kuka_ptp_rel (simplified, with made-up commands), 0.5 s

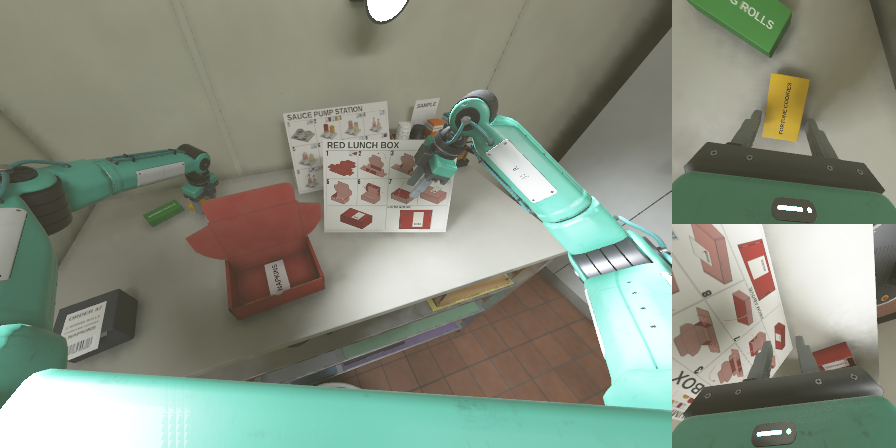R joints 68 38 -49 101 -100 101 -37, 618 -175 226, 12 28 -95, -99 -1 -13, 34. L joints 90 45 -115 59 87 -69 92, 729 523 28, 7 25 -97, 96 -27 -1, 65. Torso joints 688. Base. Head 3 47. Camera 136 5 598, 67 4 -74, 5 -100 0

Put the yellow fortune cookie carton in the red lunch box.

R: GRIP(34.8)
L: PTP_REL {A1 -0.10, A2 -0.08, A3 0.09, A4 -0.19, A5 0.12, A6 -0.09, A7 -0.14}
L: GRIP(57.6)
